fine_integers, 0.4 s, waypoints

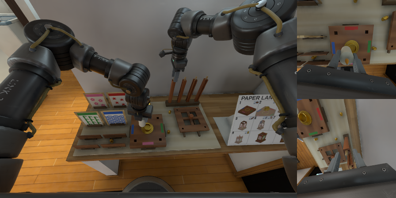R 653 -159 265, 0 0 -100, 100 5 0, 40. L 440 29 155, 13 -2 -99, -21 -98 -1, 37. Base. Head 0 48. Camera 129 -9 657, 67 1 -74, 0 -100 -1
65269,-15852,26489,21661,22684,-31,3955,44045,2878,15497,31095,-3342,2050,3657,0,0,0,3,8362

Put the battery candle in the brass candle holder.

65265,-15801,26543,21659,22673,-29,3955,44085,131,13593,31019,-3327,2192,10,3,-2,3,0,8361
